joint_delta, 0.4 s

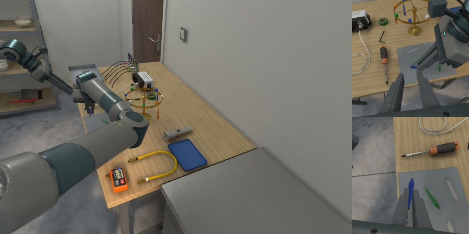R joints 73 -10 -83 78 -118 69 33, 572 319 79, 19 44 -88, 83 -55 -10, 9. L joints -11 89 9 134 -106 52 24, 519 388 187, 57 -29 -77, -42 -91 3, 30. Torso joints 756. Base. Camera 139 -559 726, 65 49 -58, 65 -75 10

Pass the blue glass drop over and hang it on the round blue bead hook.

R498492556444579551585499 L463380545515426494412500 B500500500
